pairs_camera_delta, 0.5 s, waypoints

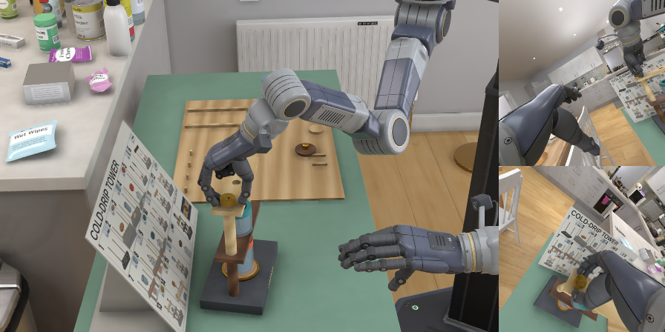R -38 59 1279, 7 85 53, -99 -2 17, 34, tips 15 23 124, 24 73 126, 6 71 125, -10 43 58, -22 41 52. L 190 160 1076, -69 53 49, 72 53 45, 96, tips 15 12 123, 21 -106 124, 4 -106 125, -13 -107 122, -28 -104 102. Base. Camera 1013, -3 -84 -54

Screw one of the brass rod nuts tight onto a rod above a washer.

R: position x=-2 y=-1 z=+1 rotation rx=-2.1 ry=-49.8 rz=-31.9 grip=+1 thumb thumb_x=+0 thumb_y=+0 thumb_z=+0 index index_x=+1 index_y=-1 index_z=+0 middle middle_x=+1 middle_y=+1 middle_z=+0 ring ring_x=+0 ring_y=-2 ring_z=+7 little little_x=+1 little_y=-1 little_z=+5 | L: position x=+0 y=+0 z=+0 rotation rx=-0.1 ry=+0.0 rz=-0.1 | base forward=+0 left=+0 turn_left=+0.0
